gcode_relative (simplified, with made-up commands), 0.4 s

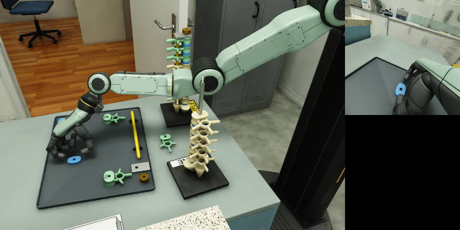R 864 -105 22, 2 34 -94, 100 -8 0, 29, tips 22 23 128, 22 89 130, 8 52 90, -14 49 80. Base. Camera 766 610 686, -26 -75 -60, -95 32 0

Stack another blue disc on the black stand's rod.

G91 G1 X0.2 Y2.2 Z-17.2 A-0.1 B0.0 C0.9 S29.0
